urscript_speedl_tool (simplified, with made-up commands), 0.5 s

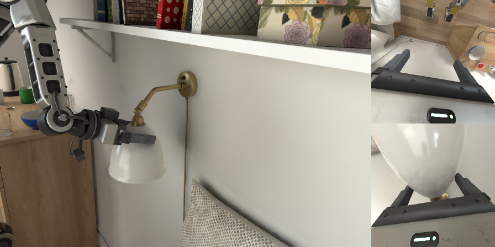R -105 282 682, 75 31 58, -61 0 80, 103. L -489 60 913, 0 100 0, -61 0 79, 110. Camera 1369, 2 35 94, 100 -5 0

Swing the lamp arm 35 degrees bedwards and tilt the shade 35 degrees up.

right: speedl(in_tool([0.000, -0.002, 0.001, -0.01, 0.00, 0.00]), a=5)
right: rq_move(55)
left: speedl(in_tool([0.000, 0.000, 0.000, 0.00, 0.00, 0.00]), a=5)
left: rq_move(0)
